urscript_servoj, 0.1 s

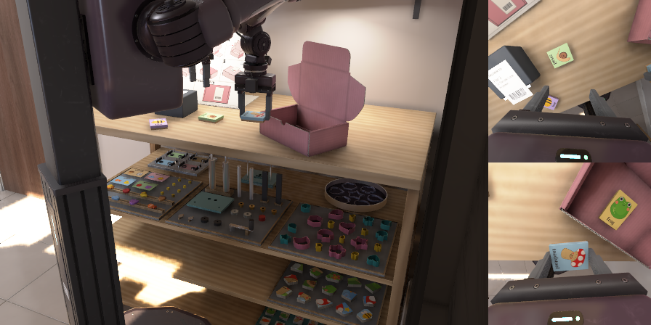R joints 110 0 -115 91 -64 20 -36, 436 58 91, 0 0 -100, 61 -79 0, 68. L joints 142 63 -139 127 -77 16 -34, 380 289 153, 0 0 -100, 0 -100 0, 79. Torso joints 734. Base. Camera -309 -1004 506, 51 76 -40, 83 -55 0
servoj([1.9260, -0.0085, -2.0079, 1.5918, -1.1212, 0.3438, -0.6266]) # right
rq_move(97) # right
servoj([2.4753, 1.0993, -2.4191, 2.2169, -1.3416, 0.2865, -0.5878]) # left
rq_move(71) # left
set_torso([0.734])
set_base([0.000, 0.000, 0.0000])

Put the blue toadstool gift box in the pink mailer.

servoj([1.9949, 0.0381, -2.0242, 1.5983, -1.1224, 0.4106, -0.8157]) # right
rq_move(107) # right
servoj([2.4749, 1.0988, -2.4193, 2.2159, -1.3414, 0.2864, -0.5885]) # left
set_base([0.000, 0.000, -0.0001])
